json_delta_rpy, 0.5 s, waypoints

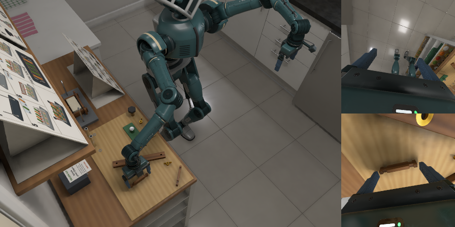R 418 -609 45, 17 -1 -99, 3 100 0, 110. L 540 209 391, 0 0 -100, 0 -100 0, 110. Base. Camera 962 -888 1403, -44 39 -81, 65 76 1

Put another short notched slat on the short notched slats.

{"right": {"position": {"x": -0.2, "y": -0.2, "z": -16.9}, "rotation": {"roll": 0.0, "pitch": 0.0, "yaw": -0.1}}, "base": {"forward": -0.5, "left": 0.3, "turn_left": 0.0}}
